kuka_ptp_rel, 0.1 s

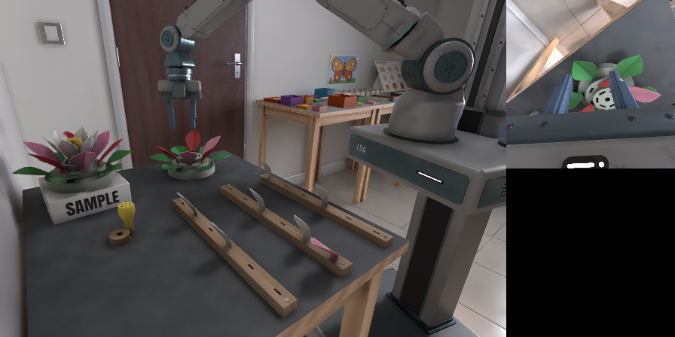R joints 23 53 -22 72 26 62 56, 586 -337 887, 2 11 -99, -96 27 1, 47. Torso joints 513. Base. Camera 700 497 1080, -35 -86 -37, -93 36 2

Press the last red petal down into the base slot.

PTP_REL {A1 -0.09, A2 0.18, A3 0.04, A4 0.08, A5 0.05, A6 -0.26, A7 0.04}
